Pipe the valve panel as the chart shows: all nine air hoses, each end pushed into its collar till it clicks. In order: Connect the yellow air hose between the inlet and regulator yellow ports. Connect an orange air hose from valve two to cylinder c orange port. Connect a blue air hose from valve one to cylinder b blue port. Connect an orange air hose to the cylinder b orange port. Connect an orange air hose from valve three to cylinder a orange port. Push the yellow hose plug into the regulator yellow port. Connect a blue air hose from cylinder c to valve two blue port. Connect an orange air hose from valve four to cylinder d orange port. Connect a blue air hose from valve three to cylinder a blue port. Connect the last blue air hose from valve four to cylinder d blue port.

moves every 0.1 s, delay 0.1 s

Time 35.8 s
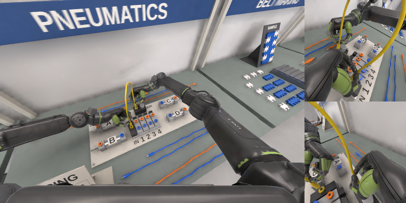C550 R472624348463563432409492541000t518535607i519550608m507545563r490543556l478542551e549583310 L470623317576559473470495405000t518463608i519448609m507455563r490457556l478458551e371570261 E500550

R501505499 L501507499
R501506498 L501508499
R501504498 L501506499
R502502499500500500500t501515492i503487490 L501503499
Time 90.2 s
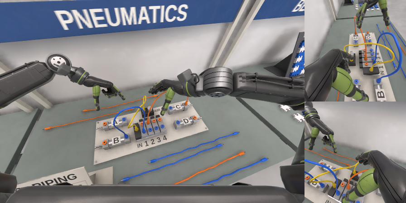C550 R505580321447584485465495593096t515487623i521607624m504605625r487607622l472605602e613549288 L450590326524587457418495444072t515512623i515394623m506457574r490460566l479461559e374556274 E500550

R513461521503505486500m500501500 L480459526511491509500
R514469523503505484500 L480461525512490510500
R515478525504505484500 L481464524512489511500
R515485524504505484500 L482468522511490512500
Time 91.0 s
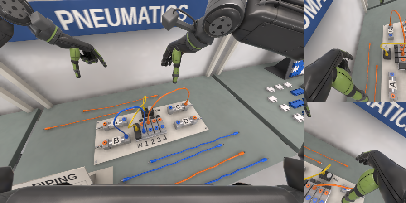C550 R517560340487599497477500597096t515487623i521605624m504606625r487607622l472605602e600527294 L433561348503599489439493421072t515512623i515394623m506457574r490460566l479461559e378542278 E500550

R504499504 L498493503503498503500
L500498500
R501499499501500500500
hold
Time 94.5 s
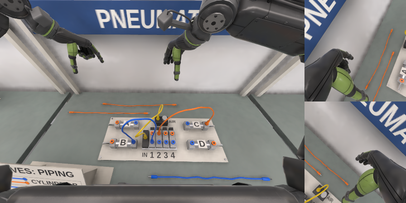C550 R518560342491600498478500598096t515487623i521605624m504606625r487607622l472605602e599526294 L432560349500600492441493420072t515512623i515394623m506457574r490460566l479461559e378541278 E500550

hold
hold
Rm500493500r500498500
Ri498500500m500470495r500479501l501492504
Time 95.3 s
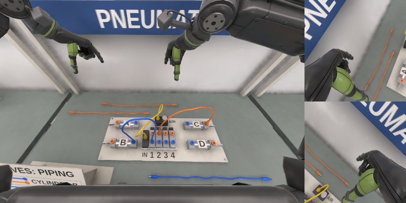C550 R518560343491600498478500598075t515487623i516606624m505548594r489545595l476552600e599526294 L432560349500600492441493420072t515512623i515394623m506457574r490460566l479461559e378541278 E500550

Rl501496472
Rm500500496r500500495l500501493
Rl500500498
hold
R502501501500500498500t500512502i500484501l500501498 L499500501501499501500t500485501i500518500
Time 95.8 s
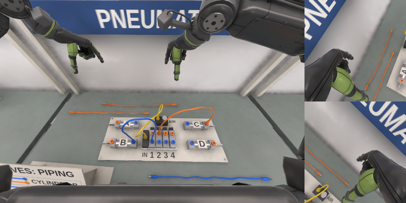C550 R518560343491600498478500598073t515487623i515606624m506544575r490540567l479538561e599526294 L432560349500600492441493420072t515512623i515394623m506457574r490460566l479461559e378541278 E500550

R505504505501501496500i500483500 L497503504503497504500t500483499i500519497
R508509510501503493500t500513501i500485496 L494509508504495507500t500484496i500517493
R511515514501503490500t500509497i500487483 L491515511505494508500t500489490i501514484
R512521517501503488500t500509491i501489484 L489521513506493510500t501489485i501511487
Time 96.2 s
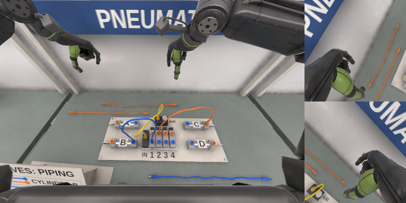C550 R522564347501600499481501598046t515503624i515584619m506544575r490540567l479539560e597526296 L429564353492600497447493416040t515492619i515418616m506457574r490460566l479461559e378541278 E500550

R513527519501504486500t500511484i501491488 L488527515507491512500t501489487i501510492
R513533520501504485500t501510485i502490497 L488532515507490513500t501487492i501509498
R514538519501504485500t501512490i501488500e483507513 L488537515506490513500t501490497i502512500
R514541518501504485500t501512496i501488500e483509513 L489541514505490513500t502489499i501505500
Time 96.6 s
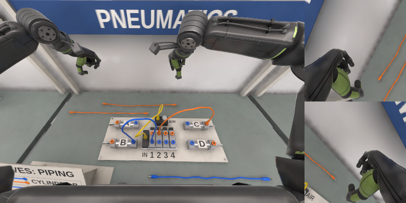C550 R527576355520598498486504599028t516515609i517572608m506544575r490540566l479539560e593528300 L423576359476597503459492409021t516479607i517429608m506457574r490460566l479461559e378544279 E500550

R512543516501503486500t501510499i500495500e482513514 L490544513505491513500t501493500i501505500
R511546513501502487500t501509500i500497500e481518515 L491546511504492512500t500495500i500503500
R510548511501502489500t501506500e482520514 L492547509503492511500t499500500i500501499
R508549510501502490500t500503500 L494548507503492510500t500499498i501507497m500500499r500500499l500500499
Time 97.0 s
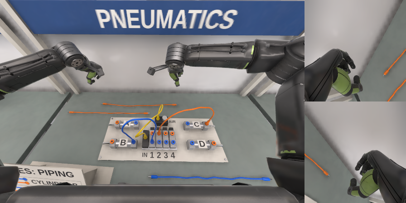C550 R533598362541591497492506600010t517528607i518564608m506544574r490540566l479539560e584535307 L417598366456590503475491404009t517470607i518436608m506457574r490460566l479461559e381550284 E500550

R507549508500502491500t500501498i501493497m500500499r500500498l500500499 L495548506502493510500t501500500i500501500m501500500r499500500l500501500e511516515
R506549506500501492500t500500499i500499499m500499500r500500499l500499500e489515507 L496549505502494509500t501495498i501506498m500500499r500500499l500500499e513516516
R505549504500501493500t501504498i501495498m500500499l500500499e482527509 L496549504502494507500t501487495i502511495m500500497r500500497l500500498e514518514
R503546503500501494500t500502500i499503501m500500501r500500501l500500501e484532508 L498545502501495506500t500499501i500498501m500500501r500500501l501500500
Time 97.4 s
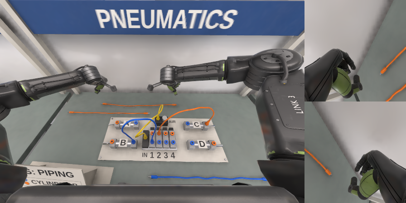C550 R536619365552585496496508600007t517530606i518560607m506543574r490540565l478539559e576545311 L414619369445584500486491401001t518466604i519443605m506457573r490460565l478461558e386557290 E500550

R502542501500500495500e486529506 L499540500501496505500
R503532500501500497500t500499501e489521504 L500533499501498503500i498492504m500500502r500500502
R502525499e492517502 L500525499501499502500l500500501e505509503
R501517499 L500516499500499501500t500501500e506510504
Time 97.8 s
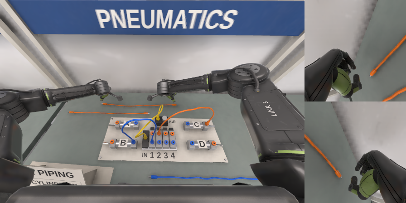C550 R537634366556583495497508600007t518531606i518563608m506543575r490540566l478539560e571555313 L414634369441581499490491401006t518468607i518437608m506457574r490460566l479461559e390564293 E500550

L501505499
hold
R501499499500500500500 L501498499
hold
hold
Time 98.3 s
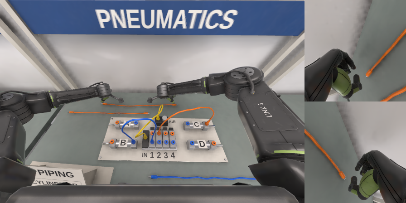C550 R537636366556583495497508600007t518531606i518563608m506543575r490540566l478539560e571557313 L414636369441581498491491401006t518468606i518437608m506457574r490460566l479461560e391565293 E500550

hold
R500507498500502500500 L502507498500499500500
R500516498500505499500 L503516497
R500523499500506499500 L503523497500499501500
R499525500500506500500 L503525498500499501500
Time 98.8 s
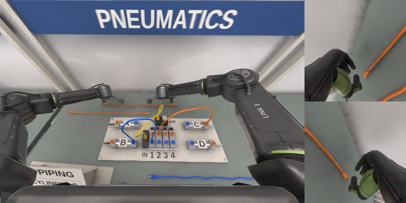C550 R537641366557582493501508600007t518531606i518563608m506543575r490540566l478539560e567561314 L414641369441580497492491401006t518468606i518437608m506457574r490460566l479461560e392568294 E500550

R500523499e493525498 L502523498500499500500
R500517499e497521497 L502517498
R502509498501501500500 L502509498
R501502499
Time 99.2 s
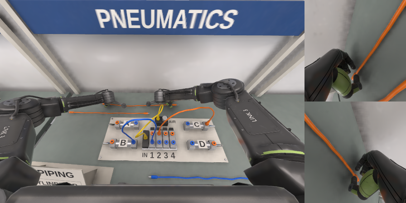C550 R536650366556582490506508599007t518531606i518563608m506543575r490540566l478539560e565569313 L415650368440580497493491401006t518468606i518438608m506457574r490460566l479461560e395573295 E500550

hold
hold
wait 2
Rt500505500i501496500 Lt500495500i501505500
hold
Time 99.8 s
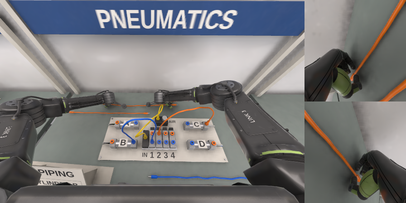C550 R536651366556582490506508600006t518532606i518562607m506543575r490540566l478539560e565569313 L415650369441580497493491401005t518468606i518438608m506457574r490460566l479461560e395573295 E500550

Ri501496500
Ri500496501 Li501505500
R501500498t500501500i500496501
Rt500496500i500496500 Lt500503500i500504501
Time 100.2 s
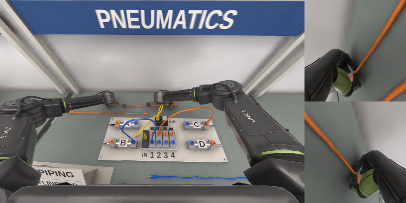C550 R536651366556582490506507600000t518536606i518557608m506543575r490540566l478539560e565569313 L415650369441580497493491401000t518463607i519444607m506457574r490460566l479461560e395573295 E500550

Rt500496500i501495500 Lt500504500i500504500
Ri501495500 Li500504500
Ri501495500 Li501505500
Ri500495499 Li501504499
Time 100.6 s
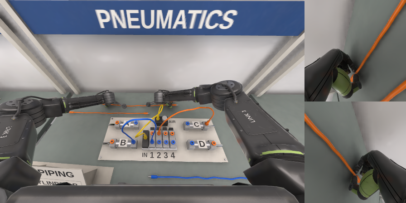C550 R536651366556582490506507600000t518532606i519552608m506543575r490540566l478539560e565569313 L415650369441580497493491401000t518467607i519448608m506457574r490460566l479461560e395573295 E500550

Ri500496499 Li501504499
Rt501509496i502493495m500500498r500500499l501500498 Lt500490495i501507495m500500499r500500499l500500499
Rt502519490i504486489m500500497r500500497l501500497 Lt502481490i503515489m500500497r500500497l501500497
Rt503525485i505480483m500500497 Lt503474484i504520483
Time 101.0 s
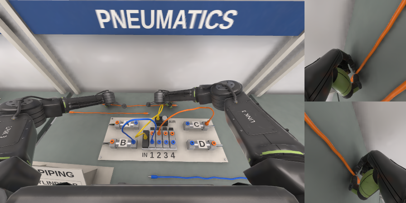C550 R536651366556582490506508600000t518534606i519550607m506543573r490540565l479539558e565569313 L415650369441580497493491401000t518466606i521450607m506457573r490460565l479461559e395573295 E500550

Rt503524485m500500497r500500497l501500497 Lm500500497r500500497l501499497
Ri505479482m500500497r500500497 Li505521482m500500497r500500497l501500497
Rt503524484m500500497r500500497l501500498 Lt503475483m500500497r500500497
Rt503525483m500500497r500500497l500500498 Lm500500497r500500497l500500498
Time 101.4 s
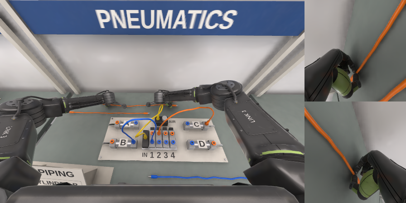C550 R536651366556582490506508600000t518535606i519550608m506543569r490540561l479539555e565569313 L415650369441580497493491401000t518465607i519450608m506457569r490460561l479461555e395573295 E500550

Rm500500497r500500497l500500498 Lm500500497r500500497l500500498
Rm500500497l500500498 Lm500500497l500499498
R501499499i505478481m500500497r500501498l500501498 L500499499m500500497r500499498l500499498
R501498499500500501500m500500497r500501498 L500498499500499500500m500500497
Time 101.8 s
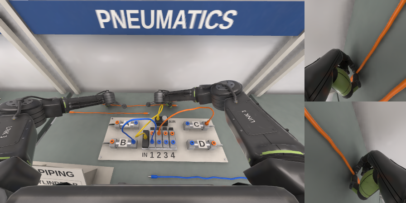C550 R536651366556582490506508600000t518535607i519551608m507544565r490540559l479540553e565569313 L415650369441580497493491401000t518465607i519450608m507457565r490460558l479460552e395573296 E500550

R501492499500500503500m500501498l500501499 L500492499500499498500m500499498r500499499l500499499
R500483499501500505500m500501498r499501499l500501499 L501483498500499495500i506522481r500499499
R499472499501500508500t503522486i505480484r499501499l500501499 L503471498500500491500t503478486i505519484m500499499r499499498l500499499
R498462499501501512500t502517490i504484488m500501498r500501498l500501498 L505461497500500488500t502482489i504516488m500499498l500499498e484478491
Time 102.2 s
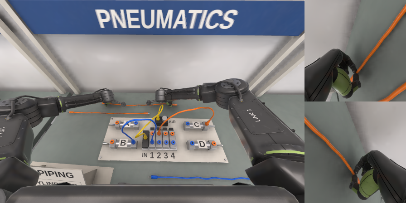C551 R536644366550586491506507600000t518535607i519551608m507545563r490541557l478541552e571565312 L415644368447585496493491401000t518465607i519450608m507456563r490459557l479459551e391570293 E500550

R496453498501500515500t501514492i503486490r500501498e527474495 L506453496500499486500t502485492i503513491r500499498
R494448498501500517500r500501499l500501499e528472493 L507448496500499484500i503513490r500498499
R493445498502499518500r500502500e528474491 L508444495499500482500t502482490i504515488
R492446497501499518500m500500501e527479489 L508445493499501481500t502485491i503514490l500500501
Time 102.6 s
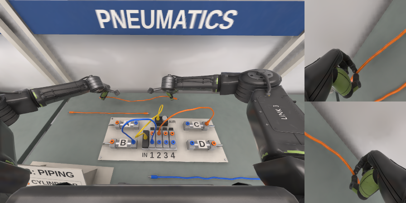C550 R532627366531595493504506600000t518535607i519550608m507545561r490542555l478542550e580557311 L418626367465594496493493401000t518465607i519450608m507455561r490458555l478458550e385561289 E500550

R491446497501498518500e525482488 L509445492499502482500t502482489i504516488m500500501
R490446497500496518500t502517490i504484488e522484488 L509446490499503482500t502480488i504517486
R489447496500495518500t502520488i504483486l500500501e520486488 L510447488498503482500t503478486i505519484
R488448495500495519500t502517490i504484488e517489489 L510448486498504482500t503476484i505521482
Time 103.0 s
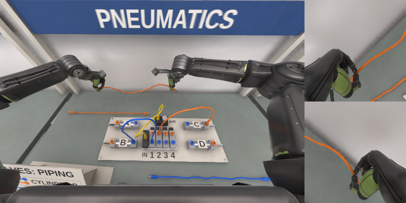C550 R527603365505600495498505600000t518535607i519550608m507545562r490543556l478542550e591548306 L423603363491600496487495401000t518465607i519450608m507455562r490457555l478458551e378554280 E500550

R488451494499494518500t501513493i503487491e515492490 L510450484497505482500t504474481i506522479
R487454494499492517500e511494492 L510453482497506482500t503476483i505521481
R486457493499491517500e509496494 L511457480497507483500
R486460492498490516500e507499495 L511461478496508484500t503477485i505520483
